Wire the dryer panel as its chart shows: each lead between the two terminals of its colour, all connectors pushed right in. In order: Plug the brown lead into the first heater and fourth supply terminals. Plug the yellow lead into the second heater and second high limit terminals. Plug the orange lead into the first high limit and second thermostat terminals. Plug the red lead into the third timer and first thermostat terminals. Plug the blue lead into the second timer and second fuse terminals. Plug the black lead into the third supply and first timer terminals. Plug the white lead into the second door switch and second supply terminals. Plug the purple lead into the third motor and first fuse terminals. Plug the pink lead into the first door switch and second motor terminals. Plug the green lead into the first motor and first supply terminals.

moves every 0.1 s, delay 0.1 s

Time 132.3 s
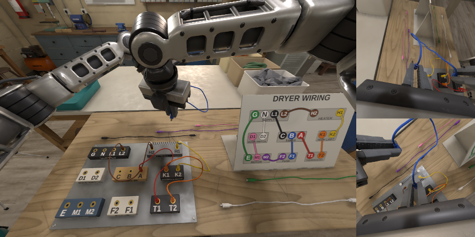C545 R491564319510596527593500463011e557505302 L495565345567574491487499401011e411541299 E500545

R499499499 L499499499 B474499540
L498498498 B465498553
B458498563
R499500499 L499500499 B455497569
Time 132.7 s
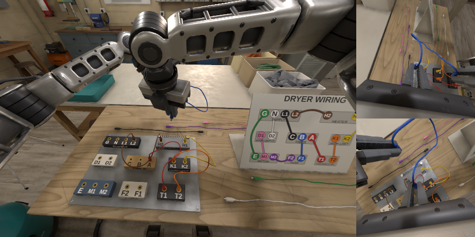C545 R491564319511596527593500463011e557505302 L495564345567574491487499401011e411541299 E500545

B454497571
L500500500 B456497568
B460498562
B467498551
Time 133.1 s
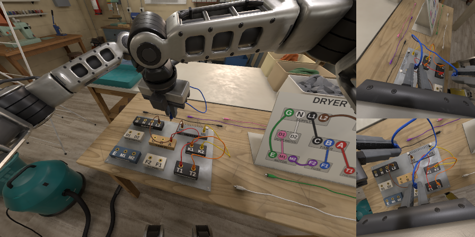C545 R491564319511596527593500463011e557505302 L495564345567574491487500401011e411541299 E500545

R501500501 L501501501 B475499538
L502501501 B486499522
hold
R502501502 L502501502
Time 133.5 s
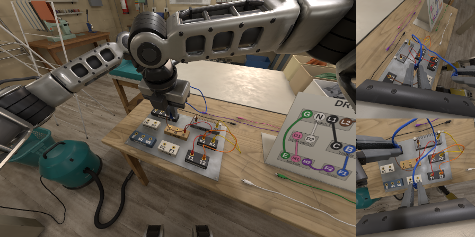C545 R491563319511596527593500463011e557505302 L495564346567574491487500401011e411541299 E500545

hold
hold
hold
hold
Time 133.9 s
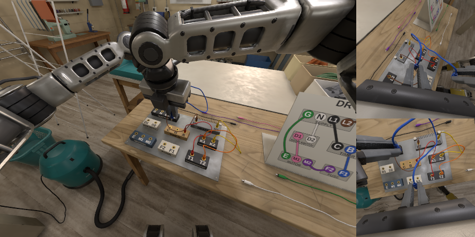C545 R492564319510596527593500463011e558505302 L495564346567574491487499401011e411541299 E500545

R500500500 L500500500
hold
hold
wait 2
R499514500507500497500 L500514500
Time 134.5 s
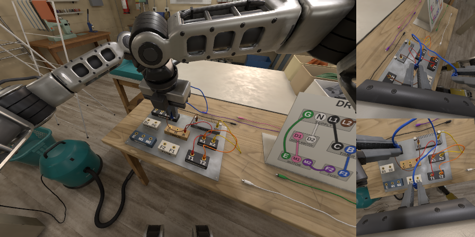C545 R492564319511596527593500463011e558505302 L495564346567574491487499401011e411541299 E500545

R499530501514500494500 L499529500
R499545501518500492500 L499544500500500500500
R499553501519500492500 L499551501
R500555500517500493500e464522503 L500554500e502522494
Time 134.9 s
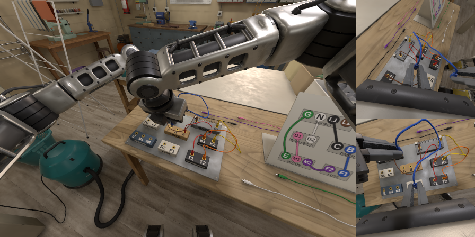C545 R491575320518589543593500462011e551507303 L495575346567574491487500401011e411547298 E500545

R500551500513500495500e468524502 L500552500
R500544500508500497500e476524501 L500544499
R500537500505500498500e484524501 L500537499
R500528500503499499500e494524502 L499528500
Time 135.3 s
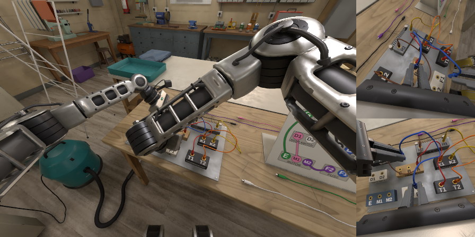C545 R491597320525577559592500462011e537517304 L495597346567574491487499401011e412556295 E500545

R500520500502499500500e499525502 L499521501
R501511500501500500500e500517501 L500511500501500501500
Re499506500
R500500500
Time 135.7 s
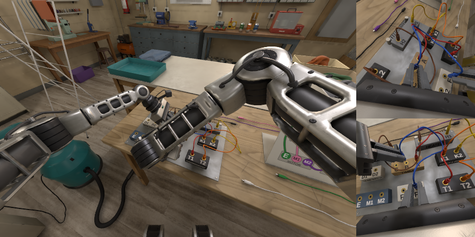C545 R491606320525575562593500462011e536526305 L495606346566574491487500401011e413560294 E500545

hold
hold
hold
hold
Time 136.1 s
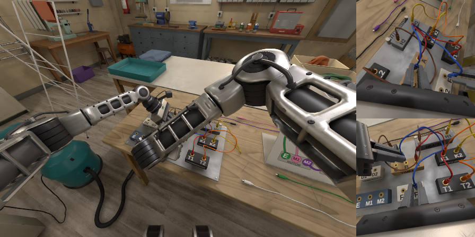C545 R491606320525575562593500462011e536527305 L495606345566575492487500401011e413560294 E500545

hold
R499504500 L500504501
R499507499 L500508501
R499509499e498511500 L500510500
R500510499e502514500 L500510500
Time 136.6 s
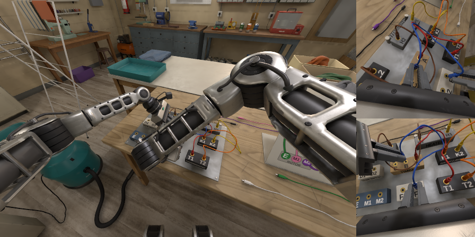C545 R491608320525574562593500462011e535528305 L495608346566574492487500401011e414561294 E500545

R500510500e502516500 L500510500
R500513500e502514500 L500511500
R500517500e503514500 L500514500499500500500
R500520499e502512500 L500515500
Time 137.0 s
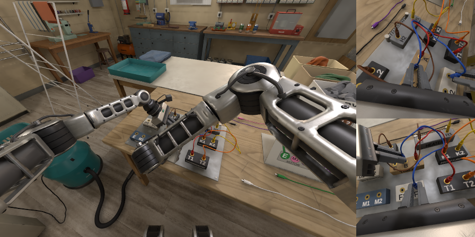C545 R491610321526572564592500462011e535533305 L495611347567574492487501401011e415562294 E500545

L500513500
R499517497
hold
hold
R499508498
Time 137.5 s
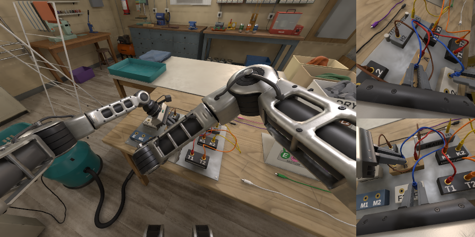C545 R491610321527571565592500461011e535534306 L495611347568573492487501401011e415563294 E500545

R499502499
R499500499
hold
hold
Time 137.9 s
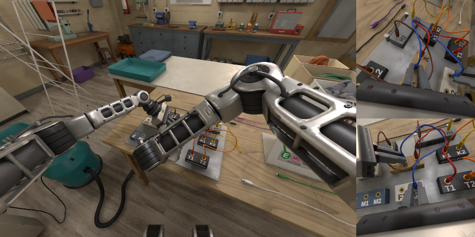C545 R491610320525574562593500462011e537533305 L495611346568573491487500401011e415563294 E500545

hold
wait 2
R501501503
hold
hold
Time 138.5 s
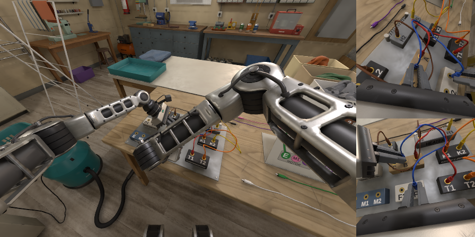C545 R491610321525574562593500462011e537533306 L495611346568573491487500401011e415563294 E500545

hold
R500502501
R500503501
R500504501
R500505501
hold
R500504501
